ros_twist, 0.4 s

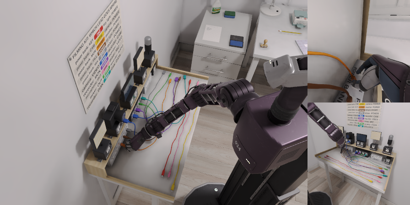R 433 -402 822, 61 -50 -61, 64 77 0, 10, tips 12 23 104, 13 55 105, 6 37 60, -8 34 54, -18 33 48. Base. Camera 556 292 2048, -22 -58 -78, -93 36 0

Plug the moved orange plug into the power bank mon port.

twist: {linear: {x: 0.002, y: 0.000, z: -0.007}, angular: {x: 0.00, y: 0.00, z: 0.00}}
gripper: {position: 0.010}
thumb: {thumb_x: 0.000, thumb_y: 0.000, thumb_z: 0.000}
index: {index_x: 0.000, index_y: 0.000, index_z: 0.000}
middle: {middle_x: 0.000, middle_y: 0.000, middle_z: 0.003}
ring: {ring_x: 0.000, ring_y: -0.003, ring_z: 0.005}
little: {little_x: 0.002, little_y: 0.000, little_z: 0.004}
cmd_vel: {linear: {x: 0.000, y: 0.000}, angular: {z: 0.000}}
